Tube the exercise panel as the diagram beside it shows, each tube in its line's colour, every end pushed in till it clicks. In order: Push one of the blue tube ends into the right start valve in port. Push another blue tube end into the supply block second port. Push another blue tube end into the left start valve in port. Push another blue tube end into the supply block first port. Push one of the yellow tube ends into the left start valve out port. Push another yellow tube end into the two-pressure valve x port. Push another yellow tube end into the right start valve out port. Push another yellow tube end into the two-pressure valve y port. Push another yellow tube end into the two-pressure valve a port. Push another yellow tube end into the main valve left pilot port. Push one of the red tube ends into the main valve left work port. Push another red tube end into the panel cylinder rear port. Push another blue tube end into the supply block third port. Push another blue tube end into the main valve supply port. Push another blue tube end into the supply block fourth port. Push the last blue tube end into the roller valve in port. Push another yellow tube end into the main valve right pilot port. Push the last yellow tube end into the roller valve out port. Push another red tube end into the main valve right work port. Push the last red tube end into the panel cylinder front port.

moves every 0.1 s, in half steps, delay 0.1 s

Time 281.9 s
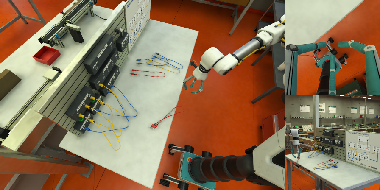C561 R582700377494600500600506498035t500475699i520512699m479512699e672601400

B497442500
B497444500
B498448501
B498455501
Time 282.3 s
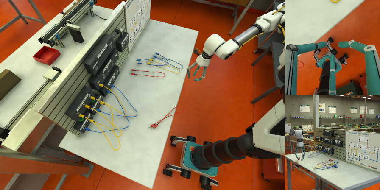C561 R592700401494600499600506498035t500475699i520512699m479512699e681601423

B498464500
B499474500
B499486500
hold
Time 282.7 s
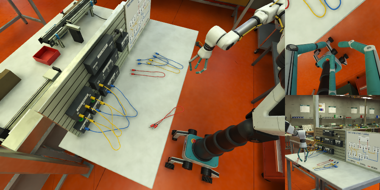C561 R598700416494600499600506498035t500475699i520512699m479512699e686601438

hold
hold
hold
hold
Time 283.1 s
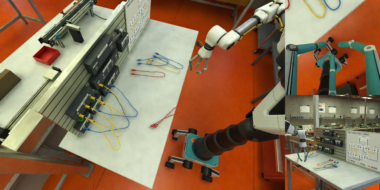C561 R597700414494600500600506499035t500475699i520512699m479512699e685601439

hold
hold
hold
hold
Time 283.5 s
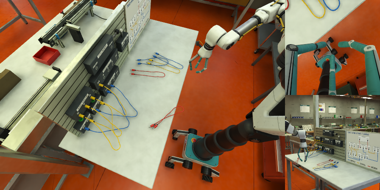C561 R598700416494600500600506499035t500475699i520512699m479512699e686601439

hold
R475500498501500506500
R446504499500500512500
R406510502499500521500
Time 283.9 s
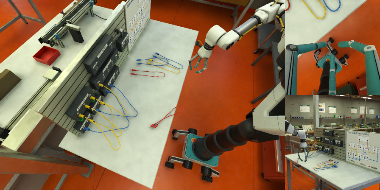C561 R596700416493600500600507499035t500475699i520512699m479512699e686601439

R380514502500498526500
R360516504501498532500
R349514503502498534500
R344510503501500536500
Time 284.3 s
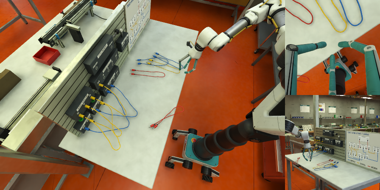C561 R574703417478598500598522499035t500475699i520512699m479512699e675604442

R341506503500500538500
R341506503500498538500e419522505
R343506505500498538500e416522501
R343508505501498536500
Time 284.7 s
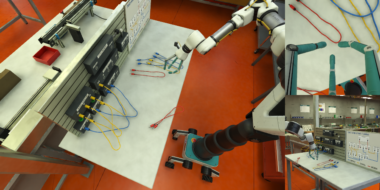C561 R546705418459591499591541500035t500475699i520512699m479512699e660608444

R344512503501500536500
R344522503501500536500
R349530503501500536500
R363534503500498533500
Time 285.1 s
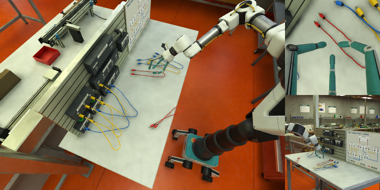C561 R518707420442581499581558501035t500475699i520512699m479512699e644613443

R385532503501498529500
R413526502499500523500
R441518500499500516500
R467508500
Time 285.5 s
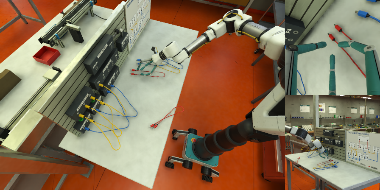C561 R498712421430572499572570501035t500475699i520512699m479512699e632624439

R486502500501500506500
hold
R502498497
hold
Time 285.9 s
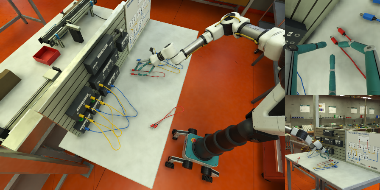C561 R495713421428570499570572501035t500475699i520512699m479512699e630627438

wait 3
R501496498
hold
hold
R490504501500504500500t500504500i496498500m504498500
R477514502500510500500
R461526501500514500500t500504500i496498500
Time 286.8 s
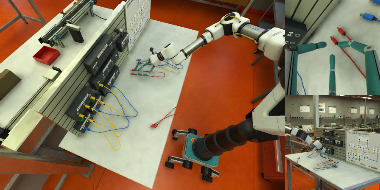C561 R494713421428570499570572501034t500476699i520511699m480511699e630627437

R456532503500516500500t500503499i496498499m503498499
R461536501500514500500t500511497i486492495m513492496
R473532502502510501500t500501500i499499500m501500500
R484526499t500506499i492495498m508496498
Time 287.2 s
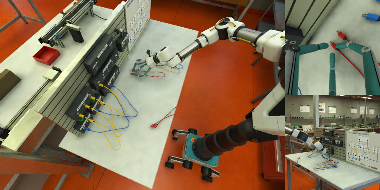C561 R488718423428570505570572495017t500484698i512507698m487507698e623633433

R493518500t500495502i508504503m494504503
R497508498
Ri507505502m494504502
Rm496503501
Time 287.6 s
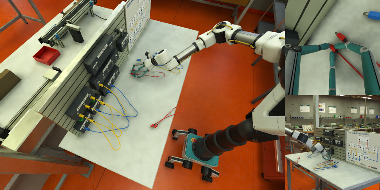C561 R485722423428569507569572494019t500483699i514507699m487507699e621636431

hold
Ri502503501m497503501
Ri502503501m497504501
Rt500505500i480490492m520490492
hold
Ri484491493m517491493
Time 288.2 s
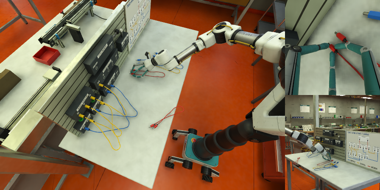C561 R485722423428569507569572494011t500485699i509503697m490503697e620637431

Ri489500496m511500496
Ri489502497m511502497
hold
Ri489500497m511500497
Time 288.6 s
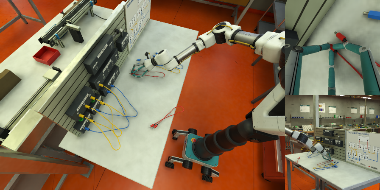C561 R485722423428569507569572494009t500487699i509502697m491502697e620637431

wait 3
Ri480491491m520491491
hold
Ri481493491m519493491
Ri481497492m519498492
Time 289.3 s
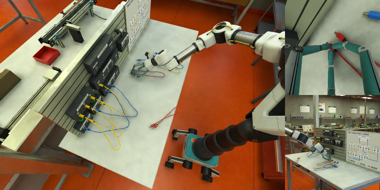C561 R485722423428569507569572494008t500486699i509499696m491499696e621637431

Rt500502500
hold
Rt500503500
hold
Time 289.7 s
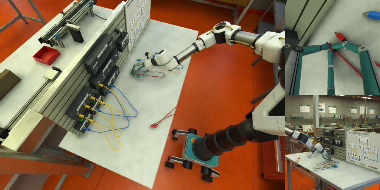C561 R485722423428569507569572494008t500487700i509499696m491499696e621637431

hold
hold
R504482498
R508462495
R516434482
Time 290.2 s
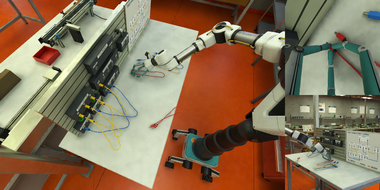C561 R485722423428569507569572494008t500487700i509499696m491499696e621636431

R526414462500502500500
R529394436500506500500
R525384409500510500500
R504386386500514500500
